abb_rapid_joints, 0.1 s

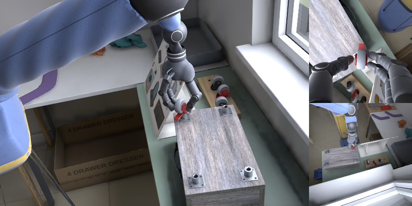R joints 119 36 -125 117 -67 15 44, 672 -200 960, -3 -3 -100, -55 84 -1, 36, tips 0 -30 176, 15 29 178, -15 29 178. Torso joints 671. Camera 279 -1084 1657, 26 78 -57, 90 -41 -14
MoveAbsJ [119.4,35.5,-125.3,117.3,-66.6,14.6,43.7], vmax, fine, tool0;
g_MoveTo 36.4;
Set_thumb [0.0,-29.7,175.7];
Set_index [15.2,29.0,178.3];
Set_middle [-15.2,29.5,178.4];
Set_torso [670.8];

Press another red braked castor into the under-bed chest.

MoveAbsJ [119.5,35.5,-125.2,117.2,-66.7,14.7,43.6], vmax, fine, tool0;
g_MoveTo 42.3;
Set_thumb [0.0,-33.2,176.7];
Set_index [15.2,32.1,178.2];
Set_middle [-15.2,32.6,178.3];
